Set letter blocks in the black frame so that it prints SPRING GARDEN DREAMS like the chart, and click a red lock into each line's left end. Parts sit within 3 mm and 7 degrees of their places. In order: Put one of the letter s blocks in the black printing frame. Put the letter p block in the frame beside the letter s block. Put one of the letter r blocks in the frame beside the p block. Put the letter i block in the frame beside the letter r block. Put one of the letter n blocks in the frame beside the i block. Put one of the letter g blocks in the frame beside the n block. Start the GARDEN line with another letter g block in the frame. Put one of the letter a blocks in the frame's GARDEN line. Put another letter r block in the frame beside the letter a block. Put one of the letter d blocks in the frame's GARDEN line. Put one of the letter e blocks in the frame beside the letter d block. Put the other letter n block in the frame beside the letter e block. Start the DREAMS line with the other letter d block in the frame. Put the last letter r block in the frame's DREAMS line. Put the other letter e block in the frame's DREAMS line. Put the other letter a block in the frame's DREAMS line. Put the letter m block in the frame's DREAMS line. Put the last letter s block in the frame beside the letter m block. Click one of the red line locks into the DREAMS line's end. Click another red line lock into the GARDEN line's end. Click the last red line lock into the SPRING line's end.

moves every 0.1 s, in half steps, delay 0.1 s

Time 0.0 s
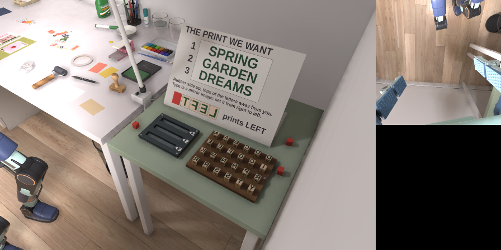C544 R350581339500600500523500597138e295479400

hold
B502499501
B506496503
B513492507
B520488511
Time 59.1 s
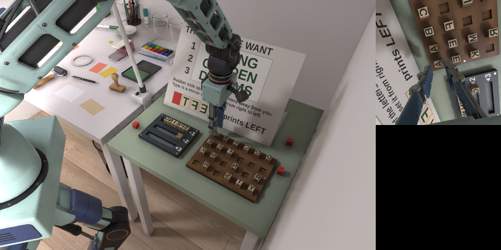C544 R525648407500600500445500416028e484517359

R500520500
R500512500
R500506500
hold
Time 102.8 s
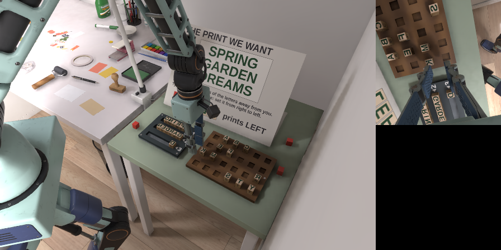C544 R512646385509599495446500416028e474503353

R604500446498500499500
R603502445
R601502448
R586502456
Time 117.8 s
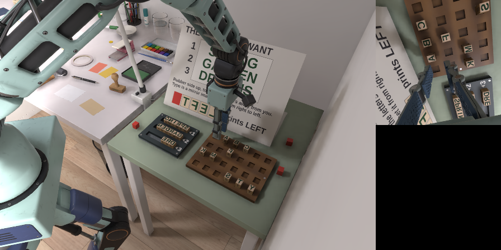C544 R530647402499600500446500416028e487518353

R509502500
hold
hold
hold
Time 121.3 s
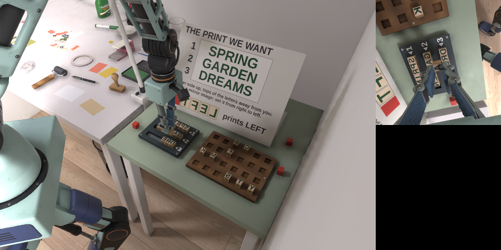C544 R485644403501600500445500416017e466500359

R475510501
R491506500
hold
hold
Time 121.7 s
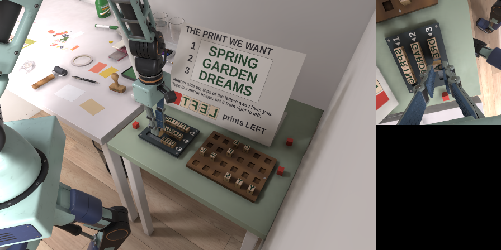C544 R479646403500600499445500416017e464499362

hold
R500512500
R500522500
R500526500
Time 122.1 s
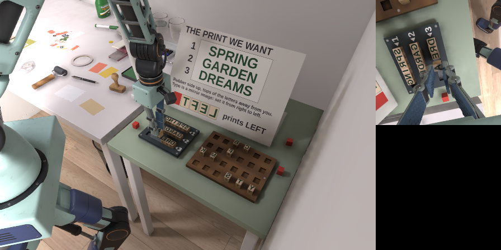C544 R479647403500600499445499416017e465500362

R502522501
R501520498
R501518498
R501512498
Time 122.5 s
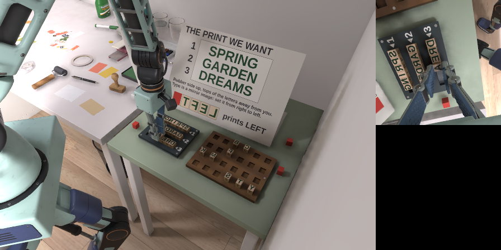C544 R479652403500600500445500416017e467503365

R500508500
R500504500
hold
hold
R500500500500500500511
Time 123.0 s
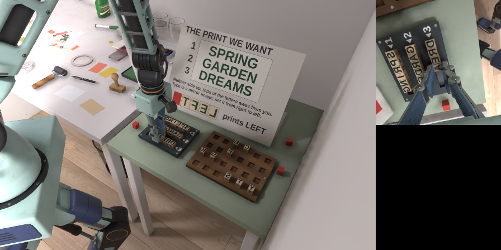C544 R479654402500600500445500416017e467504367

hold
hold
hold
hold
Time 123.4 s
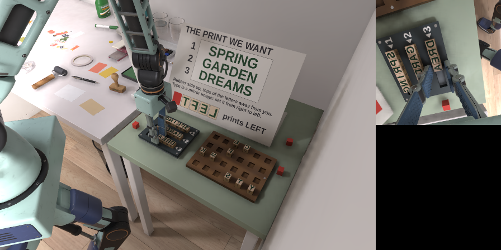C544 R479654402500600499445500416028e467504367

hold
R500486500
R503474499
R506468497
R515472492
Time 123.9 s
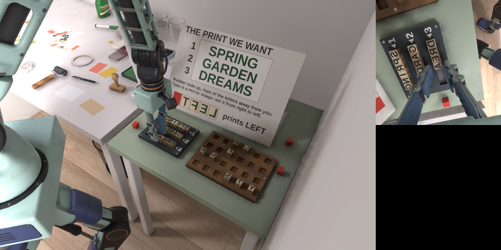C544 R479650402500600500445500416028e466503365

R535482484
R558494474
R582500463
R602500456
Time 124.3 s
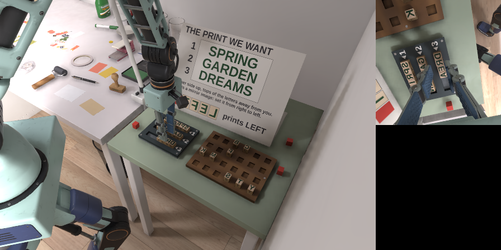C544 R489647398500600499446500416028e469501359

R612502450
R609502450
R591502459
R571502467
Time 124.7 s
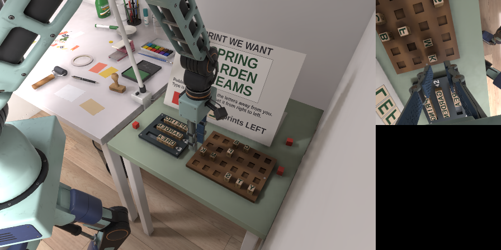C544 R512647388499600500445500416028e479506348

R544502480
R526502489
R511502497
R503502499
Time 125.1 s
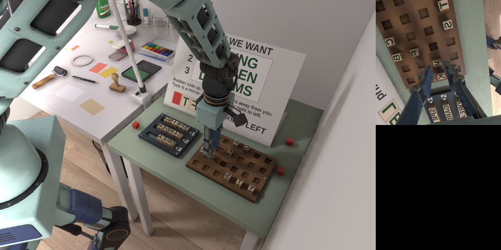C544 R521647384500600500445500416028e483510343

hold
hold
R500514500
R500526500
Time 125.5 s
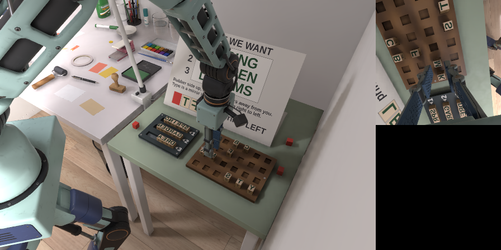C544 R521648384500600500445500416028e484510343

R500528500
R500520500
R499514502
Re498502508
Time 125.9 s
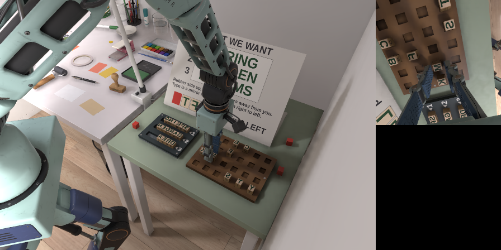C544 R521653384500600500445500416028e486513345

hold
hold
hold
R501500498500500500472
hold
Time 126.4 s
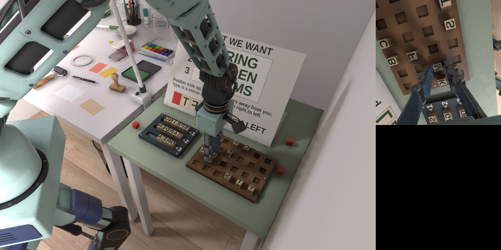C544 R521654384500600500445500416028e486513346

hold
hold
hold
hold
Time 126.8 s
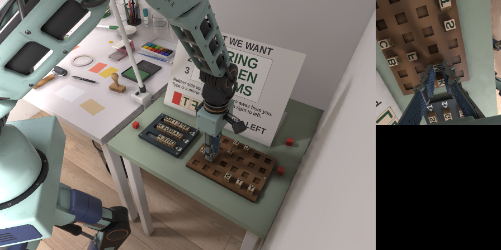C544 R521654384500600500445500416017e486513345

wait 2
R500486500
R497468501
R494458503
R487460507
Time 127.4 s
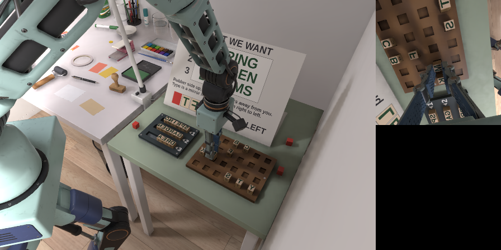C544 R521650384500600500445500416017e484511345

R470472514
R452484523
R432494532
R415498539
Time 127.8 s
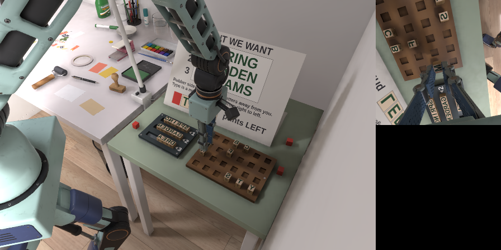C544 R515644387500600500445500416017e479506345

R406500544
R407500544
R407500544
R408500543
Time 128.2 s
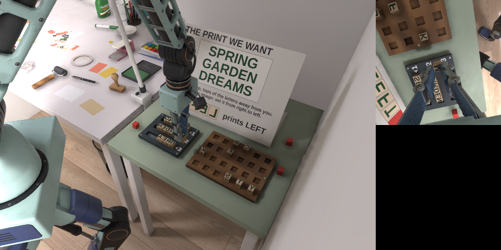C544 R495644396501600499445500416017e471501353

R421502536
R441506528
R461510518
R479510510
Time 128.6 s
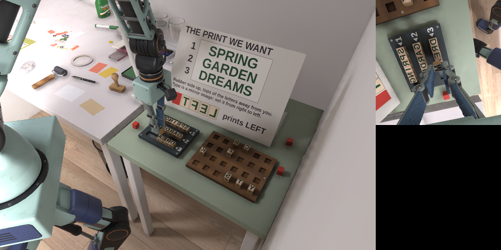C544 R478644404501600499446500416017e463499361

R491506504502500501500
hold
hold
hold
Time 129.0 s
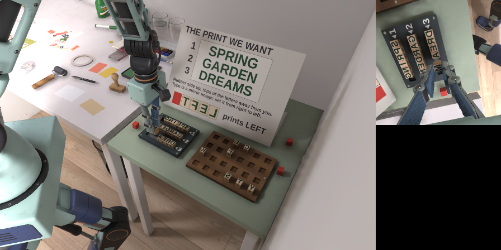C544 R475646405500600500445500416017e463499363

R503512499
R503522499
R503526499
R503524499
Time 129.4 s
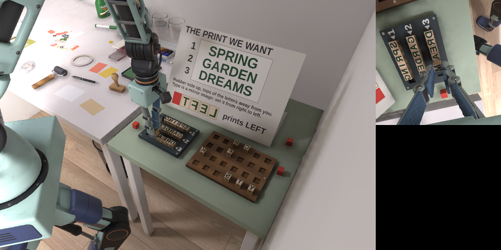C544 R475648405500600500445500416017e464501364

R501520498
R500516500
R500512500
R501508498
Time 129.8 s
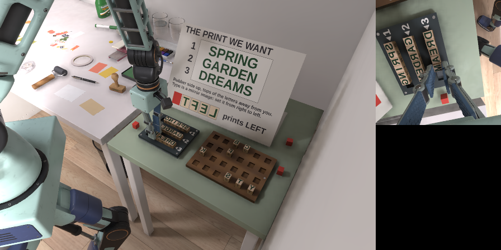C544 R476652405500600500445500416017e466504367

R501504498
hold
hold
R500500500500500500511
hold
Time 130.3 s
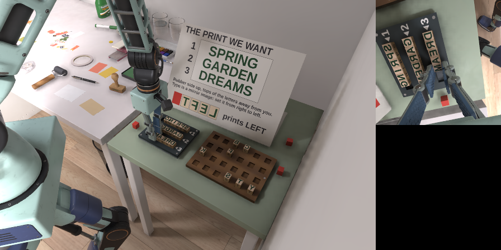C544 R476654404500600500445500416017e466504368

hold
hold
hold
hold
R500486500
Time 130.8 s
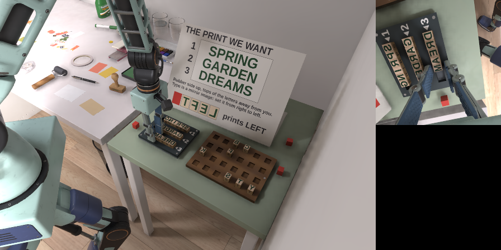C544 R476654404500600500445500416028e466504368

R500474500
R505468496
R514472491
R529484479
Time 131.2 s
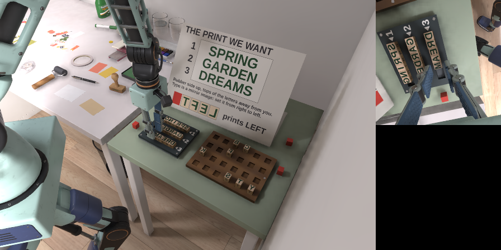C544 R476649404500600500445500416028e465501365

R546494467
R568500452
R581500438
R588500433
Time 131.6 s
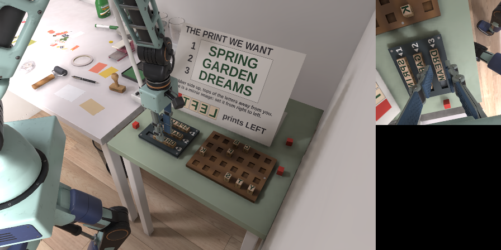C544 R486647397500600500446500416028e469501357

R593500433
R591502432
R591500432
R590500434e530518455
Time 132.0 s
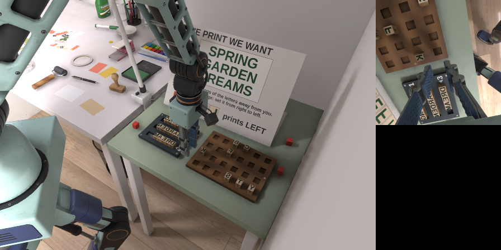C544 R507647383500600500446500416028e477504344

R589500436e528520458
R573502445
R559502456
R535504475
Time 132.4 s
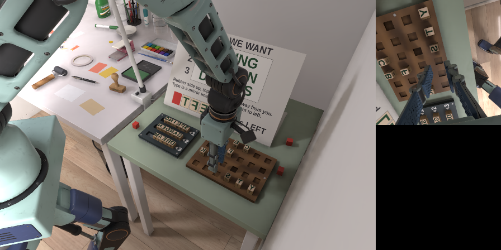C544 R525647369500600501445500416028e484509333

R521504486
R507502495
R502500496
hold
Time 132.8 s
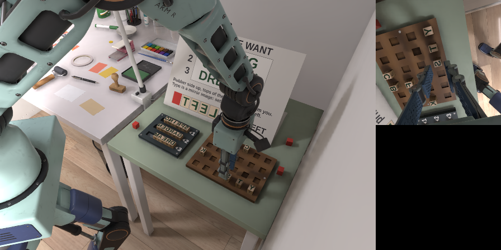C544 R531648366500600500445500416028e486511331

hold
R501514503
R502526501
R502528501
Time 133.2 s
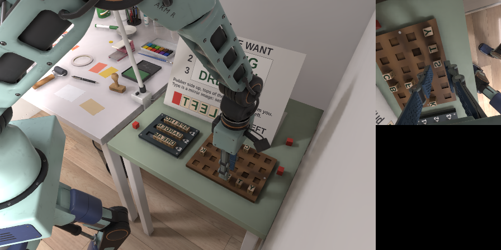C544 R531649366500600500445500416028e486511331

R500520500
R500512500
hold
hold
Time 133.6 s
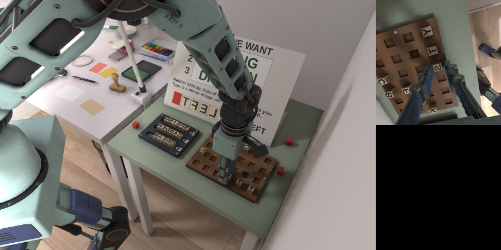C544 R531653366500600500445500416028e488514332

R500500500500500500472
hold
hold
hold
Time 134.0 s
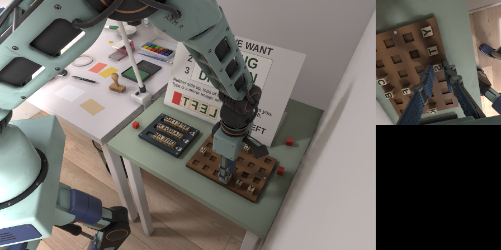C544 R531653366500600500445500416018e488514332

hold
hold
R499484502
R497468501
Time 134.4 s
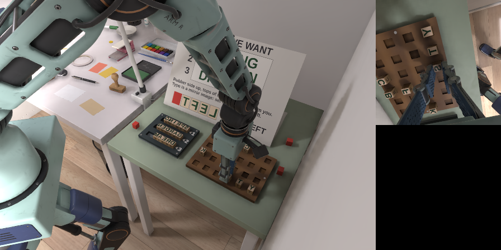C544 R531653366500600500445500416017e488514332

R494458503
R486460511
R470470523
R449484537
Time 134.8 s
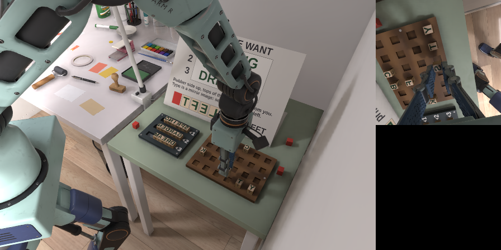C544 R529646367500600500445501416017e484509331

R428496553
R412498565
R406500569
R403500571
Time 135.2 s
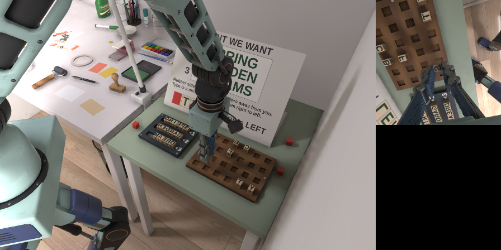C544 R514644377501600500445500416017e478503339

R400500572
R400500572
R401500570
R406500569
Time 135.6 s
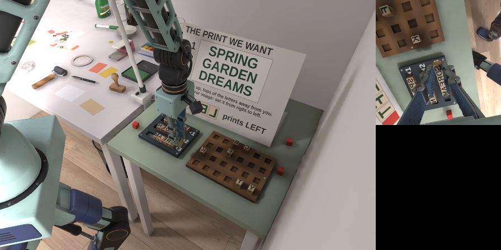C544 R493644393501600500445500416017e470499352

R418502559
R439506545
R460510529
R478510516
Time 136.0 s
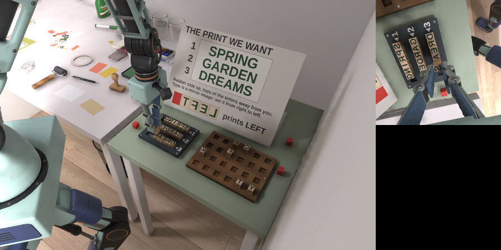C544 R475644405500600500445500416017e462498362

R493506505
R499502502
hold
hold
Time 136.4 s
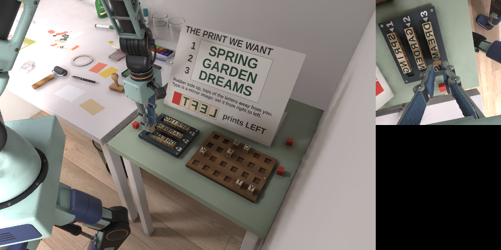C544 R472646407500600500445500416017e462499365

R500512500
R501522498
R503526499
R503522499
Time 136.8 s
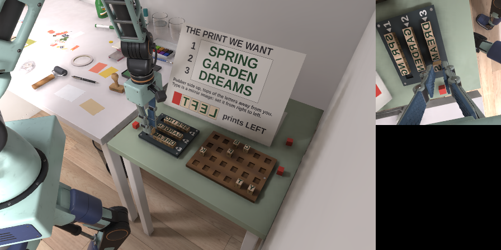C544 R472649407500600500445500416017e463501366

R501520498
R500518500
R500512500
R501508498
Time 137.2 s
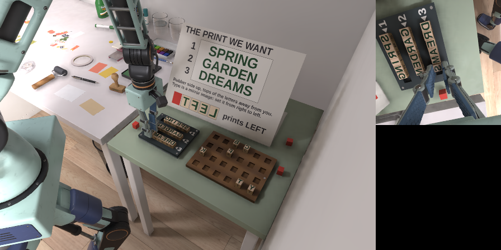C544 R472653407500600500446500416017e464504369

R501504498
hold
hold
R500500500500498500511
hold
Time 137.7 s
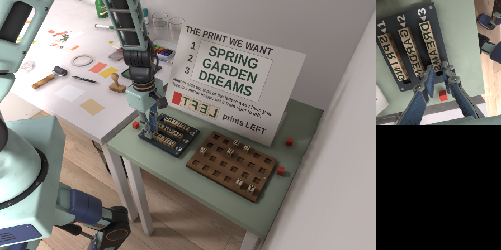C544 R472654407500600500445500416017e465504370

R500500500500500500500
hold
hold
hold
R500488500
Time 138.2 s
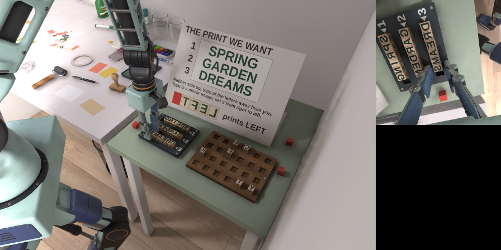C544 R472654407500600500446500416028e465504370

R499474502
R496468503
R491472509
R480484517
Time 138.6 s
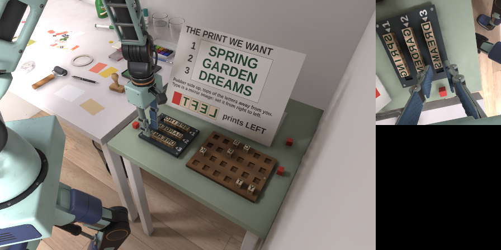C544 R472649407500600500446500416028e463501367

R470494527
R457500539
R449500546500498500500
R451502542
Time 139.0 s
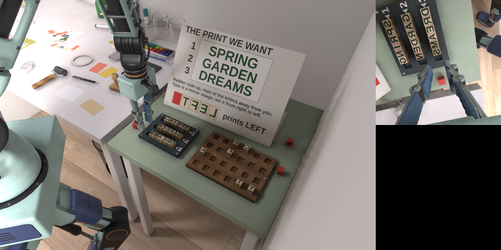C544 R466647412500600500446500416028e459501370

R461502532
R476502521
R485504512
hold
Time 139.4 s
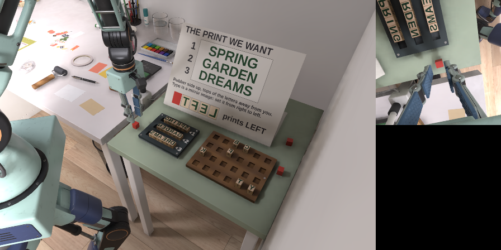C544 R457647420500600500447500415028e455502375

hold
hold
hold
R498518499
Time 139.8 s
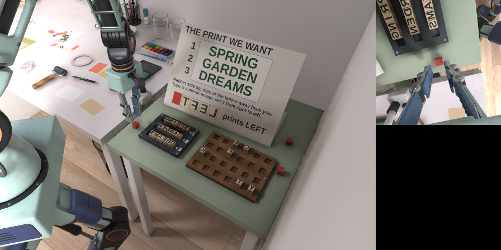C544 R457648420500600500447500415028e455502376

R497534496
R497534496
R499524497
R500514500
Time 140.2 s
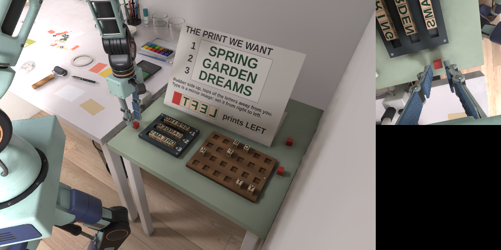C544 R456653420500600500447500415028e456505380

hold
R501502498
R500500500500498500472
R500500500
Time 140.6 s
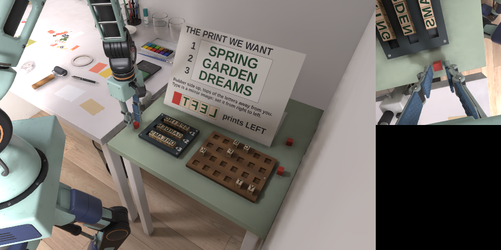C544 R456655419500600500447500415028e456506381

hold
hold
hold
hold
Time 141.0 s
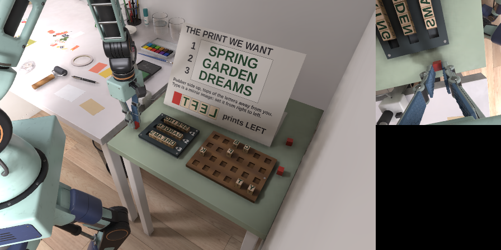C544 R456655420500600500447500415017e456506381

hold
hold
R500484500
R500464500
R505454496500502500500
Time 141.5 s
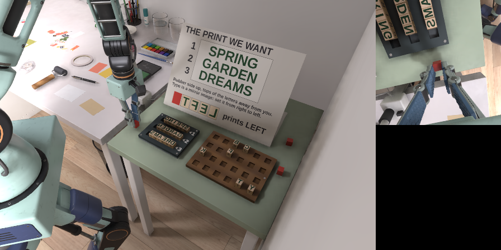C544 R456653420500600500447500415017e456505380

R510454489
R524468479
R539482468
R546496463
